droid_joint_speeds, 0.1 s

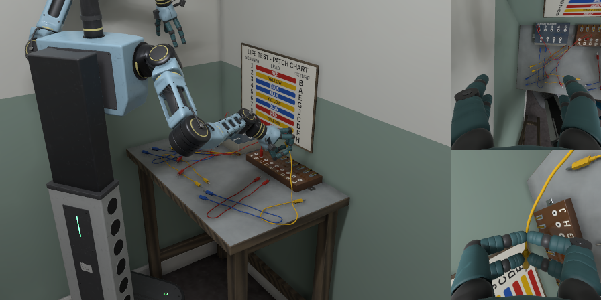R joints -52 32 33 123 -6 -53 -102, 305 -595 158, 46 -67 -58, -21 55 -81, 0, tips 19 -5 109, 19 8 109, -19 10 109, -19 -10 108. L joints 155 -7 -126 80 -32 72 -64, 446 -61 500, 29 2 -96, -51 -84 -17, 112, tips 19 66 131, 19 -66 131, -19 -66 131, -19 66 131. Torso joints 792. Base. Camera -1132 -926 853, 84 34 -43, 37 -93 -2

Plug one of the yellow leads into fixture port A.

[0.04, 0.56, -0.68, -0.06, -1.08, -0.37, -0.60, 1.00, 0.000, 0.000, 0.000, 0.000, 0.000, 0.000, 0.000, 0.000, 0.000, 0.000, 0.000, 0.000, 0.00, 0.00, 0.00, 0.00, 0.00, 0.00, 0.00, 0.00, 0.000, 0.000, 0.000, 0.000, 0.000, 0.000, 0.000, 0.000, 0.000, 0.000, 0.000, 0.000, 0.000, 0.000, 0.000, 0.00]
